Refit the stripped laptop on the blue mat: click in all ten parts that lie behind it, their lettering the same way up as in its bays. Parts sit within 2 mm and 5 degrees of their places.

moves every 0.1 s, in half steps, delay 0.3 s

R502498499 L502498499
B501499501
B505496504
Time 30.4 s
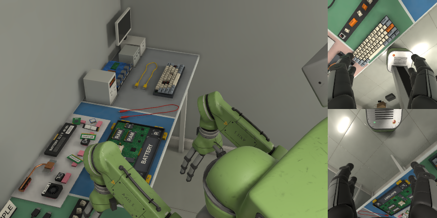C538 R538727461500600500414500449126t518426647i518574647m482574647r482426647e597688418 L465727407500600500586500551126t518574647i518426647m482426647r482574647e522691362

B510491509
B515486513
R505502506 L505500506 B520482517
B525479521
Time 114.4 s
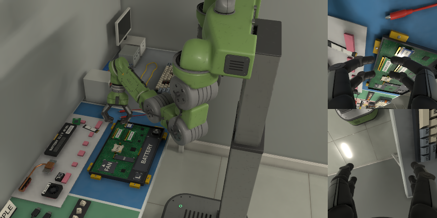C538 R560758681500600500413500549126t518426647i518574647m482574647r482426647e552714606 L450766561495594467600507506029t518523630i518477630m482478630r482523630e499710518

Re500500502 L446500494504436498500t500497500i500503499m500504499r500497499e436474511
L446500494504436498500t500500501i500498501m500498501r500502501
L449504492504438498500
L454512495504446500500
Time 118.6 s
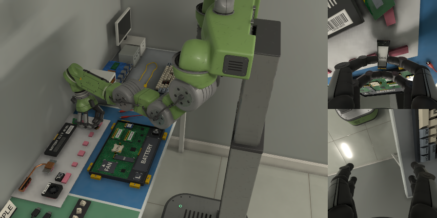C538 R560758681500600500413500549126t518426647i518574647m482574647r482426647e552713606 L428767557525595480562500578016t518516631i518484631m482494630r482506630e473699522

L530500463498568498500i500510495
L531500461498566500500
L531500461498566500500t500493496
L528500463498566500500
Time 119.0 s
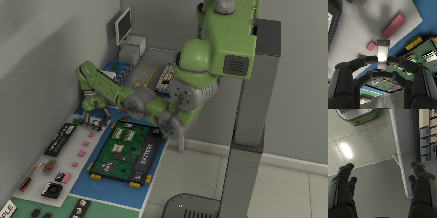C538 R560758681500600500413500549126t518426647i518574647m482574647r482426647e552713606 L434765550512595471592500539016t518516631i518484631m482494630r482506630e484706516

L528500463498566500500
L529500461498566500500
L529500461500566500500
L529500461500566498500
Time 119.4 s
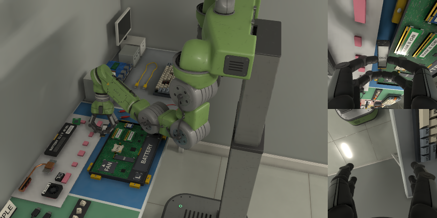C538 R560758681500600500413500549126t518426647i518574647m482574647r482426647e552713606 L440765542496595468599501489016t518516631i518484631m482494630r482506630e497717508

L528500463498566500500
L529500461498566500500
L529500461498566500500
L527500461500566500500
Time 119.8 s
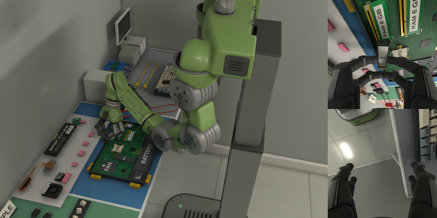C538 R560758681500600500413500549126t518426647i518574647m482574647r482426647e552713606 L446765534481595475581501442016t518516631i518484631m482494630r482506630e509728497

L527500461500566500500
L527500461498568500500
L527504461498568500500
L526510463500564500500
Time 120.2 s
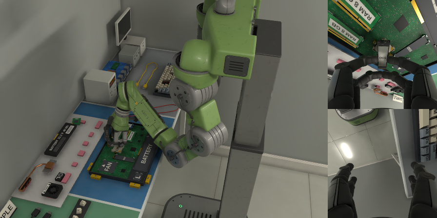C538 R560758681500600500413500549126t518426647i518574647m482574647r482426647e552713606 L451765526470595487543501410016t518516631i518484631m482494630r482506630e521735484

L522520468500554500500
L515528476498540500500
L508520487498520500500
L502508496500506500500t500494497i500509496m500506497r500494497
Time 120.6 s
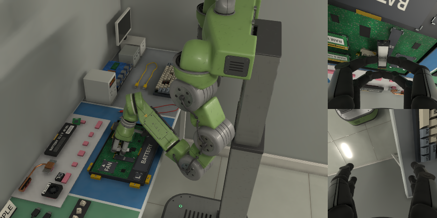C538 R560758681500600500413500549126t518426647i518574647m482574647r482426647e552713606 L457766518467594503494501400016t518516631i518484631m482494630r482506630e534738474

Lt500496498i500506497m500503498r500497498
Li500505497m500503499r500497499
hold
L498504498
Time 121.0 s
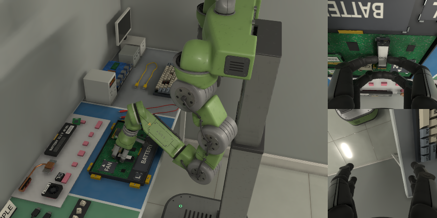C538 R560758681500600500413500549126t518426647i518574647m482574647r482426647e552713606 L459770515468595508476500403016t518516631i518484631m482494630r482506630e539739471

L498510500500498500500
L500512500
L500510498
hold
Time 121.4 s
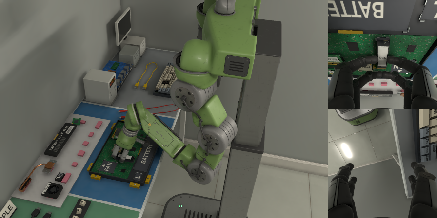C538 R560758681500600500413500549126t518426647i518574647m482574647r482426647e552713606 L459770515468595508476500403016t518516631i518484631m482494630r482506630e539739471

hold
Lt500497498i500505498m500503498r500497498
Lt500499500i500502500m500501500r500499500
Lt500501500i500499500m500499500r500501500
Lt500502500i500498500
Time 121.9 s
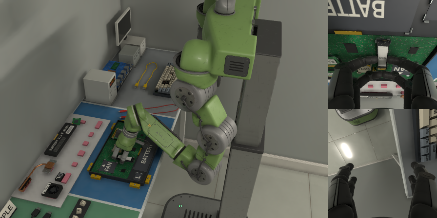C538 R560758681500600500413500549126t518426647i518574647m482574647r482426647e552713606 L459772515468595508476500403016t518516631i518484631m482494630r482506630e540739471

Lt500503500i500497500m500498500r500502500
Lt500504500i500495500m500493500r500507500
Lt500507500i500492500m500486500r500514500
Lt500504500i500494500
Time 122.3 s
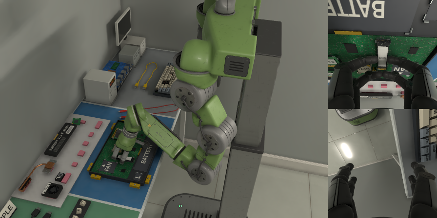C538 R560758681500600500413500549126t518426647i518574647m482574647r482426647e552713606 L459772515468595508476500403017t518516631i518483631m482493631r482507631e540739471

Li500498500r500509500
Li500502500
Lt500499500
hold
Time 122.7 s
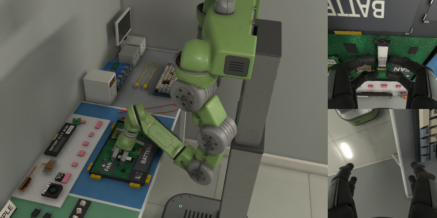C538 R560758681500600500413500549126t518426647i518574647m482574647r482426647e552713606 L459772515468595508476500403030t518523631i518476631m482482631r482518631e540739471

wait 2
L500498498
L500494498
L500492500
L502492502
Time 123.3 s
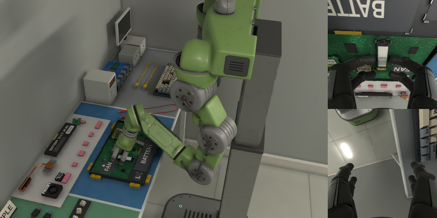C538 R560758681500600500413500549126t518426647i518574647m482574647r482426647e552713606 L459772515468595508476500403028t518522631i518478631m482478631r482522631e540739471

L503492506504500498500
L504492515508502497500
L504496521510502497500
L504500519508500499500
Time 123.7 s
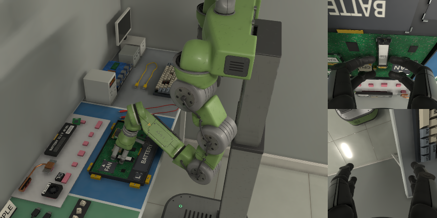C538 R560758681500600500413500549126t518426647i518574647m482574647r482426647e552713606 L459771516468595508476500403028t518522631i518478631m482478631r482522631e539739471

L503504512506500499500
L502514504504502498500
L502524500
L502534498
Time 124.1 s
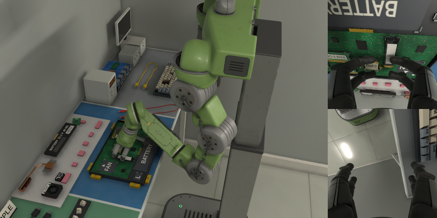C538 R560758681500600500413500549126t518426647i518574647m482574647r482426647e552713606 L460770520470594514476507403028t518522631i518478631m482478631r482522631e539739472

L502546498
L504546500t500502505
L506536503
L507514505504498498500t500505511
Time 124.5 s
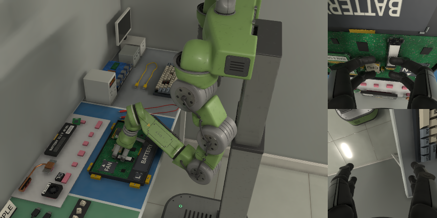C538 R560758680500600500413500549126t518426647i518574647m482574647r482426647e552713606 L460772521470594515475508403026t518520626i518478631m482478631r482522631e539739471

L508494503t500506513
L504486502t500506511
L502486500t501506509
L500490498
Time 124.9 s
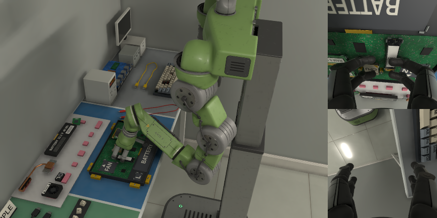C538 R560758680500600500413500549126t518426647i518574647m482574647r482426647e552713606 L460773520471595514475507404025t518519624i518478631m482478631r482522631e538739472

hold
Lt500501500
Lt500500499
L500498498t499502498i500498500m500498500r500502500
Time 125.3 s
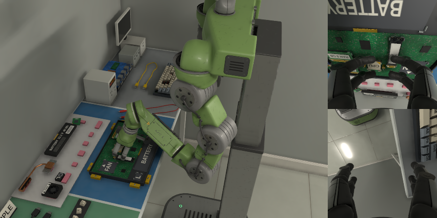C538 R560758681500600500413500549126t518426647i518574647m482574647r482426647e552713606 L460770521471594515475508403030t519525636i518478631m482478631r482522631e538739472

L500488498t499508497i500492500m500492500r500508500
L500478498t499509498i500488502m500488502r500511502
L500474498m500490502
L500476498i500494501
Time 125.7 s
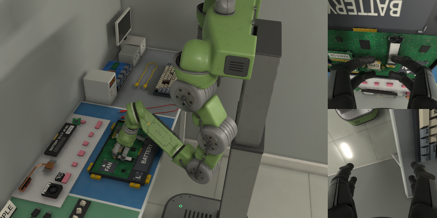C538 R560758681500600500413500549126t518426647i518574647m482574647r482426647e552713606 L460769521471594516476508403032t519526635i518478631m482478631r482523631e539739472

L500486498
Lr500501500
Lt500499500
hold
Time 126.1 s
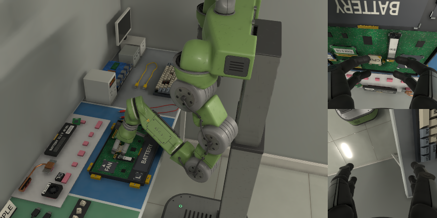C538 R560758681500600500413500549126t518426647i518574647m482574647r482426647e552713606 L460764521471594516475509403051t518534633i518467633m482467633r482532633e537738473

hold
Lt500505505i500495505m500495505r500505505
Lt500517511i500483512m500482512r500518512
Lt500527513i500474514m500473514r500527514
Lt501531509i500470510m500470510r500530510
Lt501522503i500477503m500477503r500522503
Lt500514500i500486500m500486500r500514500
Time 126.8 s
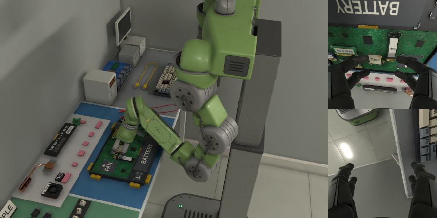C538 R560758681500600500413500549126t518426647i518574647m482574647r482426647e552713606 L460764521471594516475509403063t518539638i518460638m482460638r482539638e537738473

Lm500494499
hold
L496498498500502500500t500495500i500503500m500503500r500497500
L481492494500510498500t500487500i500509500m500508500r500491500
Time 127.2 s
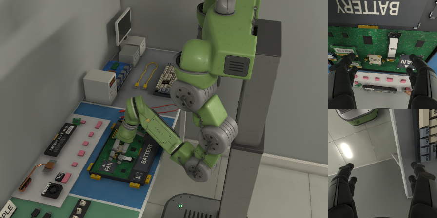C538 R560758681500600500413500549126t518426647i518574647m482574647r482426647e552713606 L460764521471594516475509403126t519571647i518428647m482428647r482571647e537738473

L461486490498520496500i500511500m500511500r500489500
L440490483495532493500t500491499i500511499m500511499r500489499
L422496475493542493500t500494499i500510499m500510499r500490499
L412500464493548493500t500495500i500511500m500511500r500489500
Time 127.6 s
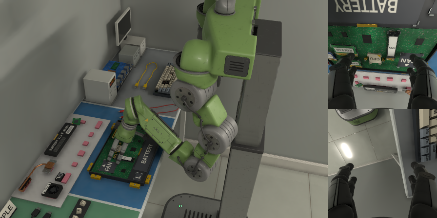C538 R560758681500600500413500549126t518426647i518574647m482574647r482426647e552713606 L458763520472594517472509404122t518568647i518430647m482430647r482570647e535738474

L407500451493554493500t500495500i500512500m500512500r500488500
L416500438491558495500t500495500i500512500m500512500r500487500
L431500432488558497500t500493500i500505500m500510500r500495500
R502498498 L444502429486558496500t500492500i500505500m500505500r500495500
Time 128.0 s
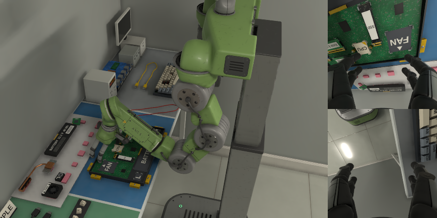C538 R560758681500600500413500549126t518426647i518574647m482574647r482426647e552713606 L443762515483597519445507417097t518557646i518444646m482443647r482556646e519737482

L454502428486558498500t500492500i500503500m500503500r500497500
L452500426486560500500t500502500i500504500m500504500r500495500
L446500427486560500500t500499500i500511499m500510499r500489499
L438502429488556503500t500498500i500501500m500501500r500499500
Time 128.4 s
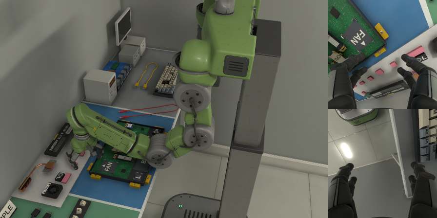C538 R560758681500600500413500549126t518426647i518574647m482574647r482426647e552713606 L426763501496599517415505448080t518549647i518454647m482455647r482546647e500732483

L433502430488550503500t500495500m500498500r500502500
L441500437489544505500t500496500
L452502446491536505500
L463506458493528505500
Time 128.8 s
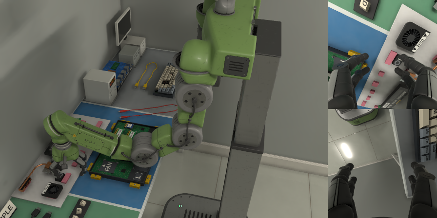C538 R560758681500600500413500549126t518426647i518574647m482574647r482426647e552713606 L414764485502600508400502491069t518547647i518461646m482462646r482538646e485728480

L475508471496520504500
L488504485496510504500
hold
hold
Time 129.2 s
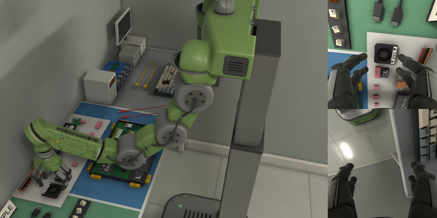C538 R560758681500600500413500549126t518426647i518574647m482574647r482426647e552713606 L402765473501600502402501520070t518543647i518457647m482458646r482543646e474727477

hold
L502500500
hold
L502504500
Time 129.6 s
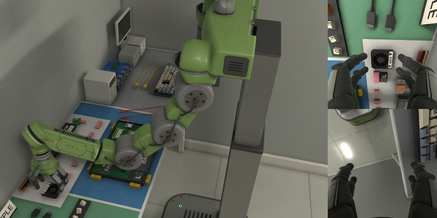C538 R560758681500600500413500549126t518426647i518574647m482574647r482426647e552713606 L401765471500600500403500524069t518543647i518457647m482457646r482543646e473727476

L502512500
L504518500500502500500
L504520498
L502518498
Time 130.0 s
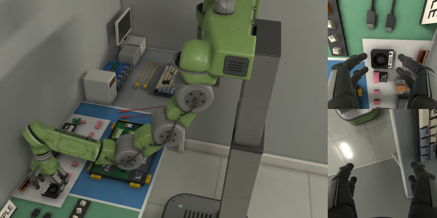C538 R560758681500600500413500549126t518426647i518574647m482574647r482426647e552713606 L401766471500600500403500524069t518543647i518457647m482457646r482543646e474727476

L502516498
L502510500
hold
L502500498
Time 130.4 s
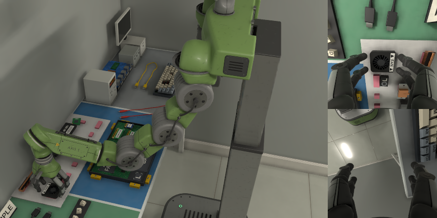C538 R560758681500600500413500549126t518426647i518574647m482574647r482426647e552713606 L401770471500600500403500525069t518543647i518457647m482457646r482543646e475729477

hold
hold
hold
L502498500t500497500i500503500m500503500r500497500
L502498500502498498500t500495500i500505500m500505500r500495500
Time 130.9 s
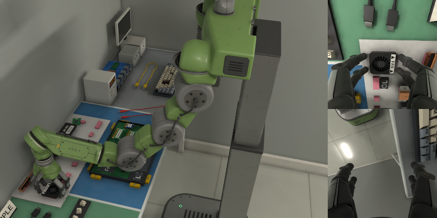C538 R560758681500600500413500549126t518426647i518574647m482574647r482426647e552713606 L401772471500600500403500525069t518543647i518457647m482457646r482543646e475729477

Lt500495500m500505500r500495500
L500498498500500500500t500495500i500505500m500505500r500495500
Lt500495500i500505500m500505500r500495500
Lt500495500i500505500m500505500r500495500
Lt500499500i500502500m500502500r500499500
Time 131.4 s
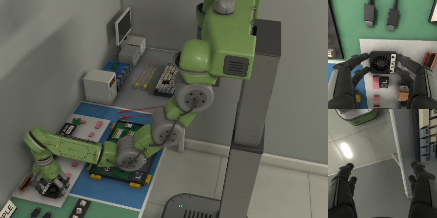C538 R560758681500600500413500549126t518426647i518574647m482574647r482426647e552713606 L401772471501600501403501524061t518538647i518461647m482462646r482539646e475729476

Lt500494499i500509499m500509499r500491499
Lt500488498i500518497m500517497r500483497
L502496500t500485497i500522495m500522495r500478495
L502484500
L504468500
L513454506
L528450515
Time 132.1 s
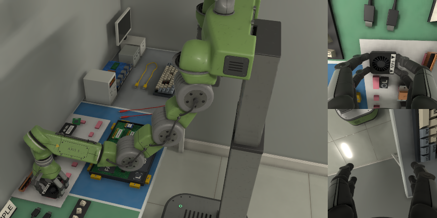C538 R560758681500600500413500549126t518426647i518574647m482574647r482426647e552713606 L401771471501600500403501524055t518535647i518464647m482465647r482535646e475729477

L553466532
L573486547
L586496554
L586498558
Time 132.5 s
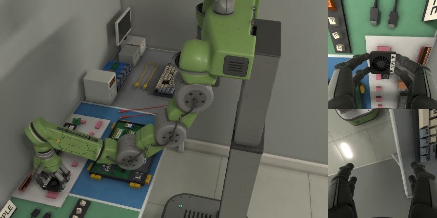C538 R560758681500600500413500549126t518426647i518574647m482574647r482426647e552713606 L404763473500600500403500524054t518535647i518465647m482465646r482535646e476727477

L581500566
L577500569
L577500563
L582502556
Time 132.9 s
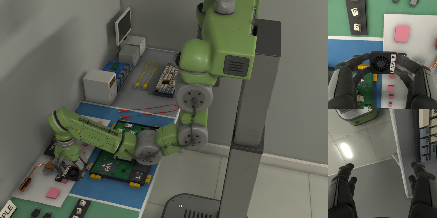C538 R560758681500600500413500549126t518426647i518574647m482574647r482426647e552713606 L421761485500600500403500524054t518535647i518465647m482465646r482535646e493726482

L580508541502502498500
L571518526
L549532514
L524538505
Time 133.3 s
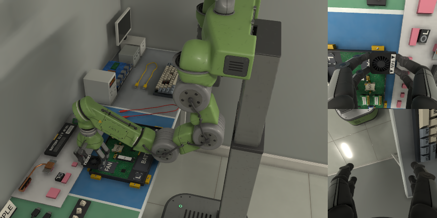C538 R560758681500600500413500549126t518426647i518574647m482574647r482426647e552713606 L438761499500600500403500524054t518535647i518465647m482465646r482535646e508726484

L506526501
hold
hold
hold
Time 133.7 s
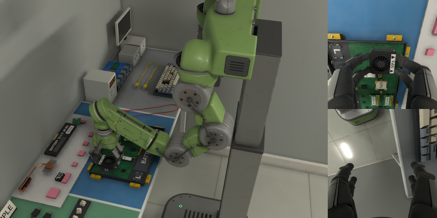C538 R560758681500600500413500549126t518426647i518574647m482574647r482426647e552713606 L449766503500600500403500525054t518535647i518465647m482465646r482535646e518730482

L504504498
L502510500498498500500
L500512500
L500510498500500502500e504502498
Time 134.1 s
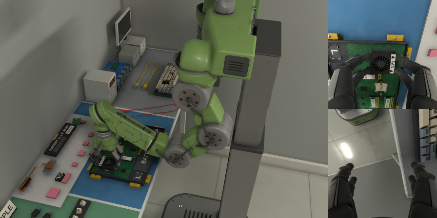C538 R560758681500600500413500549126t518426647i518574647m482574647r482426647e552713606 L449768503501600501403501525054t518535647i518465647m482465646r482535646e518731482

L502510498e506498497
L502508498e502498498
L502504498e500500500
Le500500500
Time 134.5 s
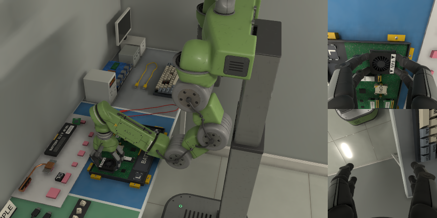C538 R560758681500600500413500549126t518426647i518574647m482574647r482426647e552713606 L449770503500600500403500524054t518535647i518465647m482465646r482535646e519732482

hold
L502500498500500500500
Lt500489498i500515497m500515497r500484497
Lt500496499i500505499m500505499r500495499
Lt500501500i500499500m500499500r500501500
Lt500501500i500499500m500499500r500501500
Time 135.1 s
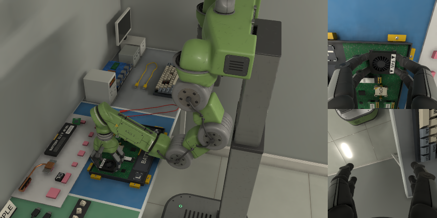C538 R560758681500600500413500549126t518426647i518574647m482574647r482426647e552713606 L449771504500600499403500524056t518536647i518464646m482464646r482536646e519731482

Lt500502500i500498500m500498500r500501500
Lt500502500i500498500m500498500r500502500
Lt500505500i500495500m500495500r500505500
hold
Lt500503500r500503500
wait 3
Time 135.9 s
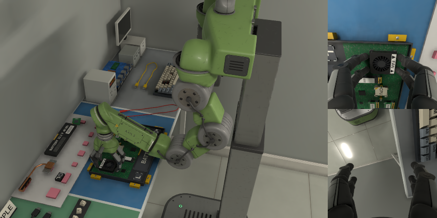C538 R560758681500600500413500549126t518426647i518574647m482574647r482426647e552713606 L449771503500600499403500524066t518542647i518460646m482460646r482541646e519731482

L500498498
L500488498
L500480498
L494482499
L488486501
L479490504
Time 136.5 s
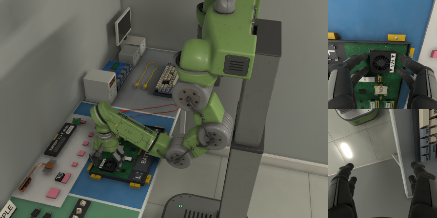C538 R560758681500600500413500549126t518426647i518574647m482574647r482426647e552713606 L449769504500600500403500524068t518542647i518458646m482458646r482542646e519731482

L471498505
L467500506
L469500505
L475502503
